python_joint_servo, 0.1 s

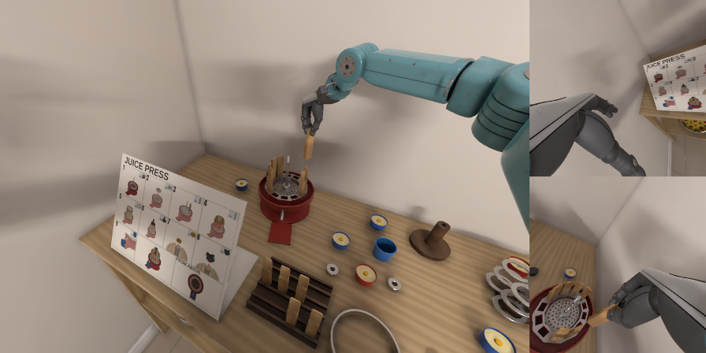R joints 117 46 -112 65 99 -55 13, 642 -362 1153, -1 1 -100, 100 10 -1, 3, tips 15 38 124, 22 56 126, 4 57 125. L joints 82 69 -30 111 79 -107 31, 430 386 1268, 0 0 -100, -100 0 0, 96, tips 15 12 123, 21 -106 124, 4 -106 125. Torso joints 359. Base. Head -20 37. Camera 132 -30 1429, 75 -27 -60, -34 -94 0
right.servo_j([2.050, 0.808, -1.962, 1.140, 1.732, -0.965, 0.226])
right.gripper.move(0.003)
right.move_thumb(0.015, 0.038, 0.124)
right.move_index(0.022, 0.056, 0.126)
right.move_middle(0.004, 0.057, 0.125)
left.servo_j([1.435, 1.205, -0.519, 1.934, 1.378, -1.861, 0.547])
left.gripper.move(0.096)
left.move_thumb(0.015, 0.012, 0.123)
left.move_index(0.021, -0.106, 0.124)
left.move_middle(0.004, -0.106, 0.125)
torso.move(0.359)
base.move(0.000, 0.000, 0.000)
head.move(-0.350, 0.649)

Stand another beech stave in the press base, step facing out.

right.servo_j([1.963, 0.621, -2.040, 0.938, 1.586, -0.937, 0.614])
right.gripper.move(0.000)
right.move_thumb(0.016, 0.049, 0.121)
right.move_index(0.021, 0.049, 0.123)
right.move_middle(0.004, 0.053, 0.123)
left.servo_j([1.433, 1.208, -0.518, 1.933, 1.380, -1.859, 0.545])
head.move(-0.348, 0.649)
